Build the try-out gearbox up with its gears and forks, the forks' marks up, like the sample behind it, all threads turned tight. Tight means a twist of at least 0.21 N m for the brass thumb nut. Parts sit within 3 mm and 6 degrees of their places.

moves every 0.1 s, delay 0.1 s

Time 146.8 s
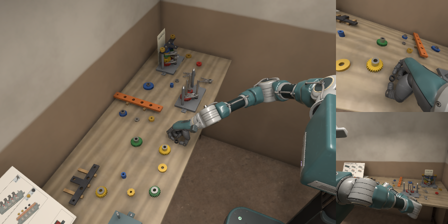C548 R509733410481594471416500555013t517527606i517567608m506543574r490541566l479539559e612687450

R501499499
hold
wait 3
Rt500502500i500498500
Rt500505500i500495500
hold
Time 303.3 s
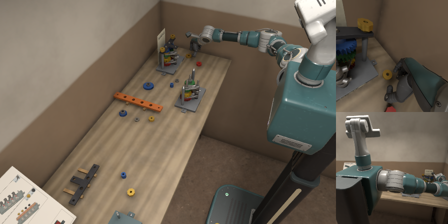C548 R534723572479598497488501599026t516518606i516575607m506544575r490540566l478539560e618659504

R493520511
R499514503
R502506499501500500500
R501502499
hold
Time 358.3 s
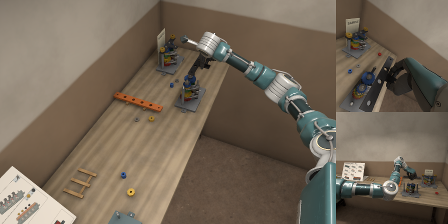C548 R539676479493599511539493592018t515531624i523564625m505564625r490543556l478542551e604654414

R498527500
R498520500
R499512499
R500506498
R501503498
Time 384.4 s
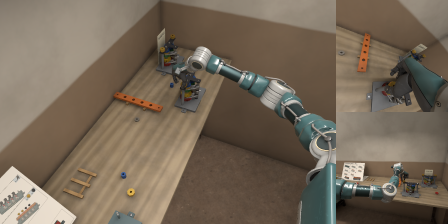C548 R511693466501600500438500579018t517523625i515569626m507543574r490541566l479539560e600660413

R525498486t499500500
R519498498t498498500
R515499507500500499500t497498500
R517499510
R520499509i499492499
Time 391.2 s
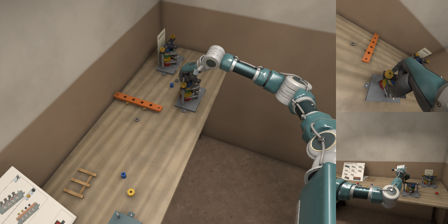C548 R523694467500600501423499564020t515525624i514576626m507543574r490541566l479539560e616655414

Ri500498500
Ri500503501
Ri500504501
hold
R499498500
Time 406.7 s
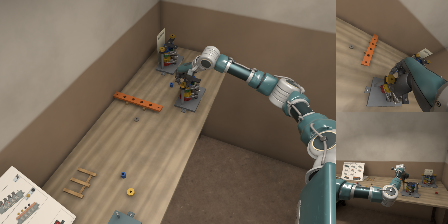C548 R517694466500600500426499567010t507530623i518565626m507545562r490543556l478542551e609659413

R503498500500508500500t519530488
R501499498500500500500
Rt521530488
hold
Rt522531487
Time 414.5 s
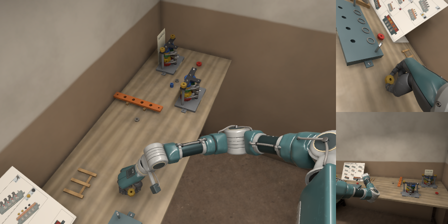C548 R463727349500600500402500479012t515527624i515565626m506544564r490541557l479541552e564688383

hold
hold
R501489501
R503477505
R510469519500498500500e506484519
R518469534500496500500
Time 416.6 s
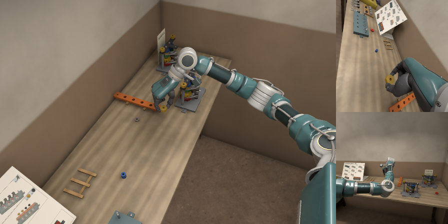C548 R494681417500600500411500454013t516528624i515565625m506546562r490543556l478542551e588660411

R501498500501500500500
hold
hold
hold
B500496500
B500489500
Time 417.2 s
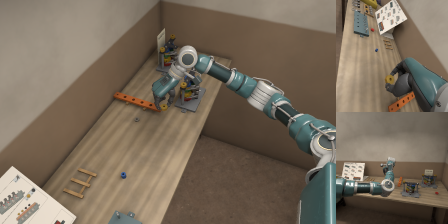C548 R494680418500600500411500454013t516528624i515565625m506546562r490543556l478542551e588659411

B500480500
Rt500512497 B500472500
B501465500
B501460500
B500456500
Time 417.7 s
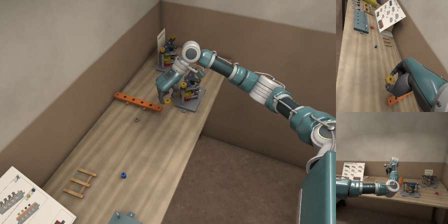C548 R499680428500600500411500454013t516527624i515565625m506546562r490543556l478542551e592659421

B500453500
B500452500
B501452500
B501453500
B501456500
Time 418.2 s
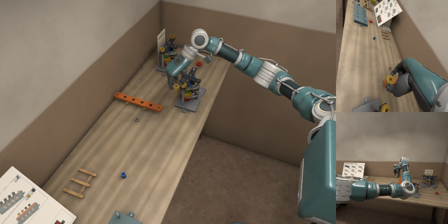C548 R508680451500600500411500454013t515527624i515565625m506546562r490543556l478542551e602659444

B500461500
B500466500
B500473500
B500480500
B500488500
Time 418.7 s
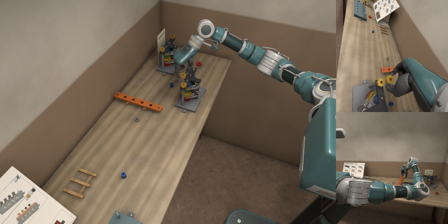C548 R516680469500600500411500454013t515527624i515565625m506546562r490543556l478542551e609659462

hold
hold
hold
hold
hold
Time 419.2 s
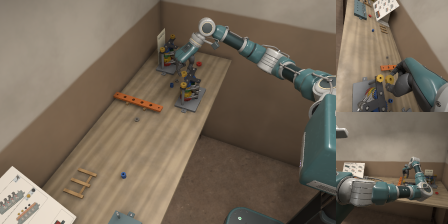C548 R517680471500600501411500454013t515527624i515565625m506546562r490543556l478542551e610659465

hold
hold
hold
R506502511
R512505525
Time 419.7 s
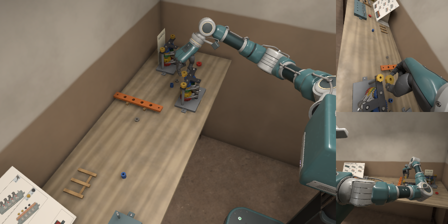C548 R517680472500600500411500454013t515527624i515565625m506546562r490543556l478542551e610659465

R519508541
R522510548
R521509546500499500500
R517508537
R511505525
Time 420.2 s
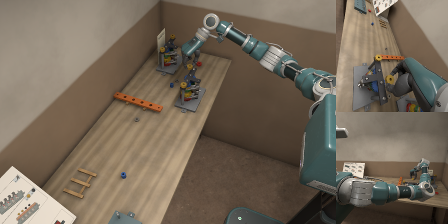C548 R526685492500600500412500453013t515527624i515565625m506546562r490543556l478542551e612657466

R507503514
R504502505
R502502500
R501502499
R500503498
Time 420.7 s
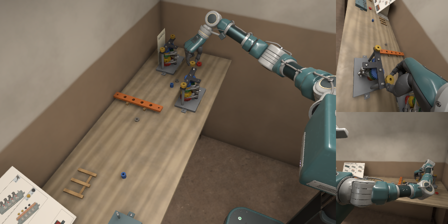C548 R529687500500600500412500453013t515527624i515565625m506546562r490543556l478542551e611656466

hold
R501501498
R501500498
R501500498
hold
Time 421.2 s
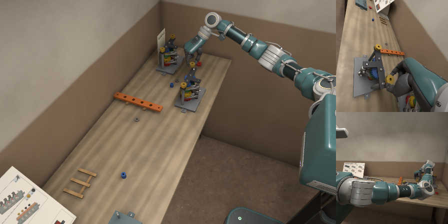C548 R529689500500600500412500453013t515527624i515565625m506546562r490543556l478542551e611657466

hold
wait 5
R503499498
R505500499
R506501499
R506501499
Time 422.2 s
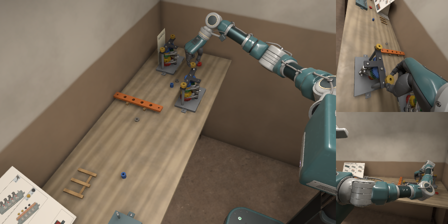C548 R530689500500600500412500453013t515527624i515565625m506546562r490543556l478542551e612657466

R506502499
R505502499
R503503499
R502504499
R501505498
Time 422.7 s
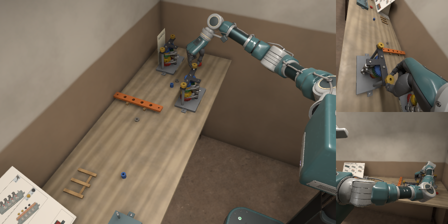C548 R532691501500600500412500453013t515527624i515565625m506546562r490543556l478542551e614658466

R501505498
R501504498
R501503498
R501499498
hold
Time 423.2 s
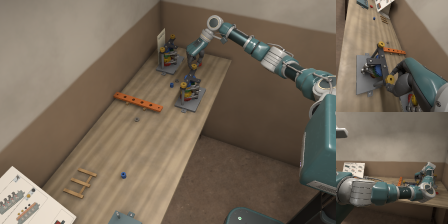C548 R531693501500600500412500453013t515528624i515565625m506546562r490543556l478542551e614658466

hold
hold
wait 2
R502499498500516501500
R502500499499533501500
R502500498499542501500
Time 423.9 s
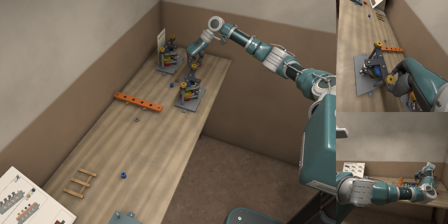C548 R532692501500600500406500466012t514528624i515566625m506546562r490543556l478542551e617659466

R501500499500543501500
R501499498500543501500
R501499498500543501500
R501500498500543500500
R501499498500540500500
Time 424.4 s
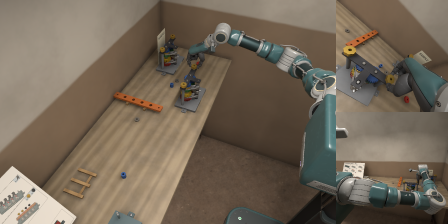C548 R532693501500600500409499541012t514529624i515566625m506546562r490543556l478542551e631659467

R500497499500525501500
R501495499500510500500
R501495499
hold
R501495498
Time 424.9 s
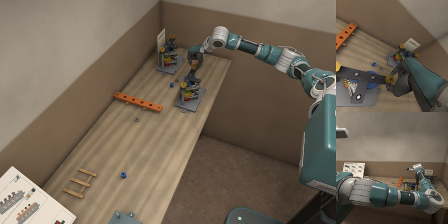C548 R532692501500600500426500567012t515529624i515566625m506546562r490543556l478542551e630660466

hold
R501496498t501508498i502489497
R502498498t500503499i500496499
R501501499t500499500i500501500
R498501503t500499500i500501500
R495501506t500498500i500502500
R492501502
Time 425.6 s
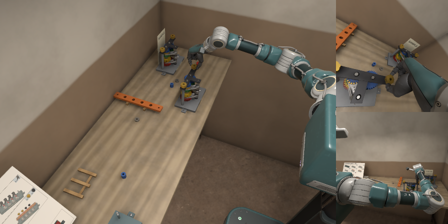C548 R532692501500600500426500567015t515526624i515568626m506546562r490543556l478542551e630660466

R489501496
R486501493t500506499
R485501491t502509499
R501501485500498500500t503512499
R520501482500497500500t502513498
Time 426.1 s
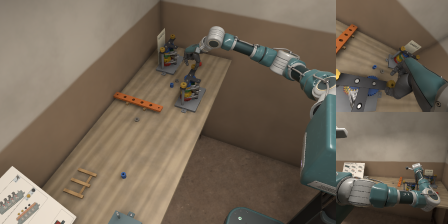C548 R526692500500600500426500567024t514518625i515569626m506546562r490543556l478542551e623662465

R526500490500497500500t500505499m500499502r500499502l500499501
R519499501t500498501m500499506r500499504l501498503
R513499509500500500500t500495501l500499502
R514500511t500496501i499493499m500499505
R517500510i500490498r500500502l500500502
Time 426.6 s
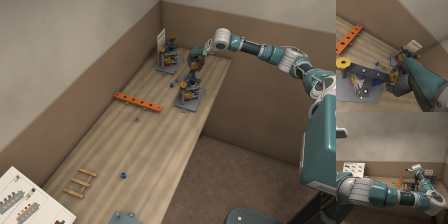C548 R533693497499600500423499563019t515527624i515577626m506544567r490542559l478540553e633659466

R515500508i500486498
R497499511500499500500i501486498r500500502
R477500514500497500500r500499501l501500501
R474501505500497499500i500501500m500500502r500499503l501499503
R484500493i500504501r500499503
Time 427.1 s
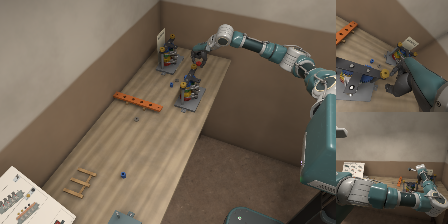C548 R535693505499600500422499563014t515525624i515565624m506543570r490541562l478540555e632660466

R492498487t501501500m500500502
R491499486t505503500m500500502r500500502l500500501
R486499488t507504500i500501500r500500501l500500501
R485499489t507507499
R502500486500499501500t506510499e509495502
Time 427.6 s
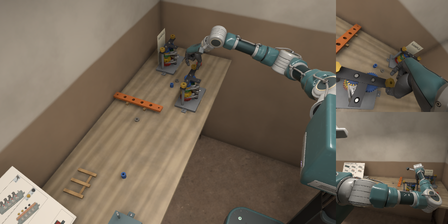C548 R528693501500600500421500562024t512518625i515569625m507543573r490540565l478539558e625662466

R523501484500497500500t502508499e531489504
R529499492t499501500m500500501
R519498503t498498500r500500501
R512499510
R513499513i499494499
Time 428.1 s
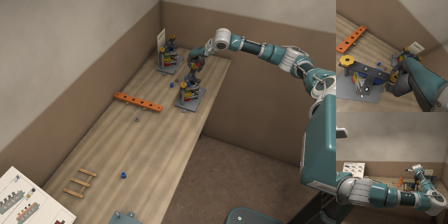C548 R533693496500600500419500559018t516526624i516574626m507543574r490540565l478539559e633659467

R517500511t499499500i499491499
R515500509i499487498
R497499511500499500500i500486498
R477499513501497500500i501491498
R474500503i500501500l500500501
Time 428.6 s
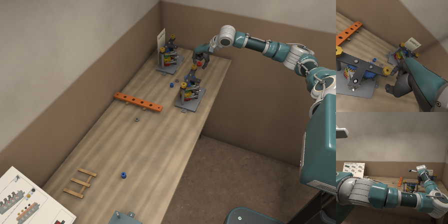C548 R538693504500600500419500559016t515524624i515567625m507543574r490540566l478539559e636657467

R484500492500499500500i500504501
R493498487
R492499485t505503500
R486499487t506505500
R486499489t507507500
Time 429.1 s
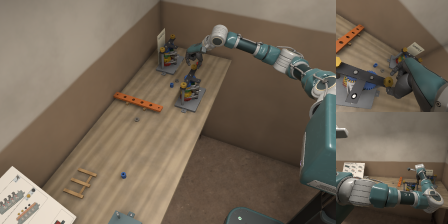C548 R530693502500600500418500557022t510519624i515569625m507543574r490540566l478539560e628661466

R503500487500498500500t506510499
R524500486501497500500t503509499
R529498494t499501500
R519498503t498498500
R511500510t497497500
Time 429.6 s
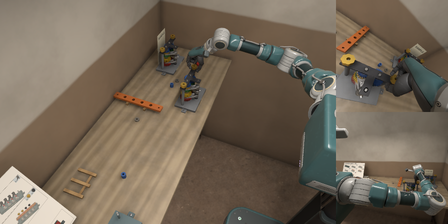C548 R532693496499600501416499554015t518527624i516571626m507543574r490540566l478539560e633659466

R512499514i499494499
R516499513i499491499
R517500510i499487498
R511499503i500486498
R503499499500500500500
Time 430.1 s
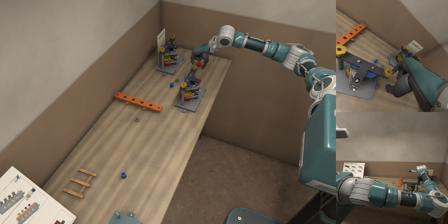C548 R539693502500600500416500554018t515525624i515572626m507543574r490540566l478539560e639656467

Ri500501500
Ri500504501
hold
hold
R486499506500498500500
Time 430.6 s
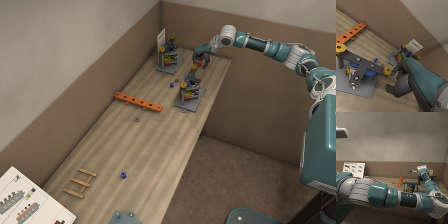C548 R539693502500600500416500554016t515524624i515568625m507543574r490540566l478539560e639656467

R472499511500497500500
R473500502500497500500
R486499490
R494498485t502502500
R492499484t506503500
